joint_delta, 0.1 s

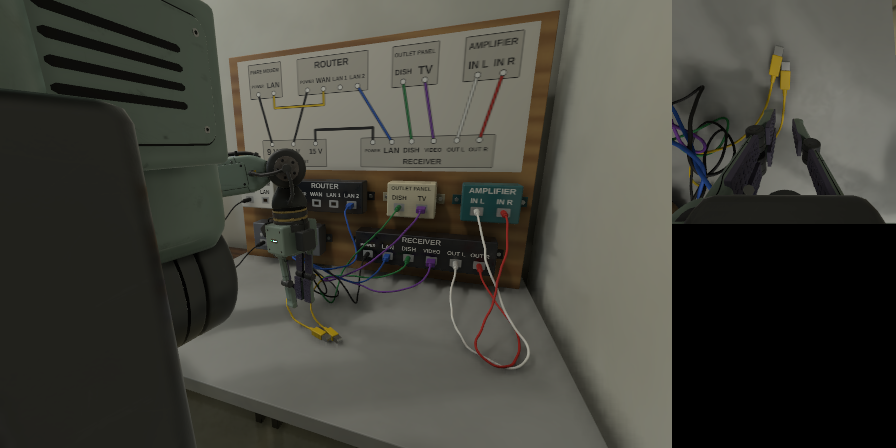R joints -77 92 79 134 -102 -95 52, 558 45 848, -2 -5 -100, -94 35 0, 21. Torso joints 608. Base. Camera 80 -220 1130, 90 35 -25, 35 -94 -2

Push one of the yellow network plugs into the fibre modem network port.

R505502504501506499499500 B500500500
